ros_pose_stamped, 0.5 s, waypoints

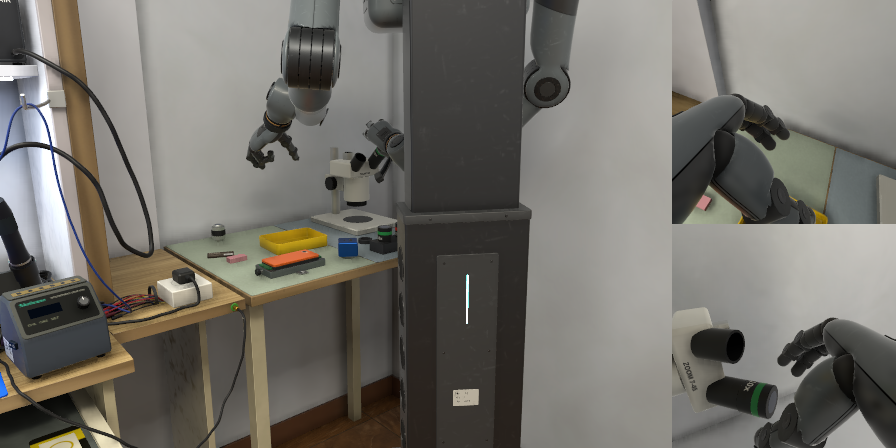R 501 93 1004, 91 -21 -36, 42 60 68, 68, tips 17 4 124, 27 89 125, 6 88 125, -13 41 65. L 361 371 994, 57 -32 -76, -30 -94 17, 74, tips 17 -2 124, 28 -92 125, 6 -92 125, -13 -40 67. Base. Camera -1078 252 1178, 97 -2 -24, -2 -100 -2
right_pose: {position: {x: 0.5011, y: 0.0928, z: 1.0036}, orientation: {x: 0.416, y: 0.714, z: 0.165, w: 0.539}}
right_gripper: {position: 0.0677}
right_thumb: {thumb_x: 0.0167, thumb_y: 0.0043, thumb_z: 0.1237}
right_index: {index_x: 0.0274, index_y: 0.0889, index_z: 0.1252}
right_middle: {middle_x: 0.0056, middle_y: 0.0882, middle_z: 0.1249}
right_ring: {ring_x: -0.0132, ring_y: 0.0408, ring_z: 0.0647}
left_pose: {position: {x: 0.3606, y: 0.3709, z: 0.9937}, orientation: {x: 0.930, y: -0.114, z: 0.324, w: 0.131}}
left_gripper: {position: 0.0736}
left_thumb: {thumb_x: 0.0169, thumb_y: -0.0018, thumb_z: 0.1239}
left_index: {index_x: 0.0277, index_y: -0.0920, index_z: 0.1248}
left_middle: {middle_x: 0.0056, middle_y: -0.0917, middle_z: 0.1246}
left_ring: {ring_x: -0.0131, ring_y: -0.0403, ring_z: 0.0667}
base: {forward: 0.0000, left: 0.0000, turn_left: 0.000}

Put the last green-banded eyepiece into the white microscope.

right_pose: {position: {x: 0.3258, y: 0.1305, z: 0.9081}, orientation: {x: 0.350, y: 0.829, z: -0.061, w: 0.432}}
right_gripper: {position: 0.0686}
right_thumb: {thumb_x: 0.0166, thumb_y: 0.0043, thumb_z: 0.1237}
right_index: {index_x: 0.0269, index_y: 0.0895, index_z: 0.1252}
right_middle: {middle_x: 0.0056, middle_y: 0.0887, middle_z: 0.1248}
right_ring: {ring_x: -0.0133, ring_y: 0.0406, ring_z: 0.0664}
left_pose: {position: {x: 0.3602, y: 0.3706, z: 0.9940}, orientation: {x: 0.930, y: -0.114, z: 0.324, w: 0.131}}
left_gripper: {position: 0.0735}
left_thumb: {thumb_x: 0.0170, thumb_y: -0.0015, thumb_z: 0.1239}
left_index: {index_x: 0.0275, index_y: -0.0922, index_z: 0.1248}
left_middle: {middle_x: 0.0056, middle_y: -0.0912, middle_z: 0.1246}
left_ring: {ring_x: -0.0131, ring_y: -0.0403, ring_z: 0.0670}
base: {forward: 0.0002, left: 0.0000, turn_left: 0.000}
